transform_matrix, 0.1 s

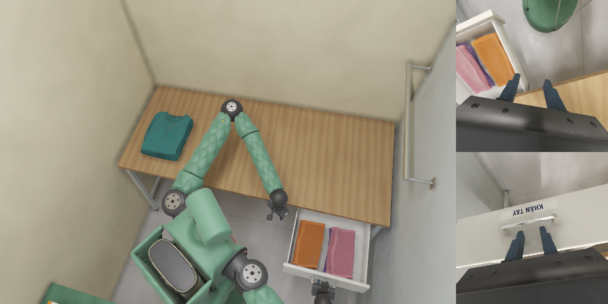R 387 -455 761, 54 31 -79, -50 87 0, 32. L 438 -82 991, 0 0 -100, 3 100 0, 48. Base. Camera -104 -502 2698, 31 44 -84, 72 -69 -10
right matrix: -0.681 -0.500 0.535 0.387 -0.395 0.866 0.306 -0.455 -0.617 -0.003 -0.787 0.761; gripper: 0.032
left matrix: -0.999 0.033 0.003 0.438 0.033 0.999 -0.004 -0.082 -0.003 -0.004 -1.000 0.991; gripper: 0.048
base: 0.000 0.000 0.000

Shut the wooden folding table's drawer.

right matrix: -0.681 -0.500 0.536 0.388 -0.395 0.866 0.306 -0.454 -0.617 -0.003 -0.787 0.760
left matrix: -0.999 0.033 0.002 0.439 0.033 0.999 -0.004 -0.082 -0.002 -0.004 -1.000 0.991
